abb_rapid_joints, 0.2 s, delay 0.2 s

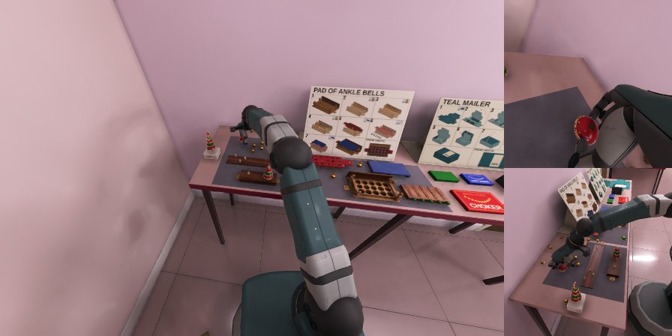R joints -16 49 58 36 0, 771 224 29, 0 0 -100, 96 28 0, 23, tips 17 20 107, 16 73 108, 6 44 64. Torso joints 476. Base. Camera 22 173 579, 70 0 -72, 0 -100 0
MoveAbsJ [-16.3,49.0,57.7,36.3,0.2], vmax, fine, tool0;
g_MoveTo 23.2;
Set_thumb [16.7,20.1,106.8];
Set_index [16.5,72.9,107.7];
Set_middle [6.4,43.8,63.5];
Set_torso [475.8];
Set_base [0.0,0.0,0.0];

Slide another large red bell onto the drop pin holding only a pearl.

MoveAbsJ [-17.3,32.4,78.1,32.5,0.3], vmax, fine, tool0;
g_MoveTo 8.3;
Set_thumb [16.7,24.2,105.6];
Set_index [17.5,68.9,106.7];
Set_middle [6.4,44.6,63.4];
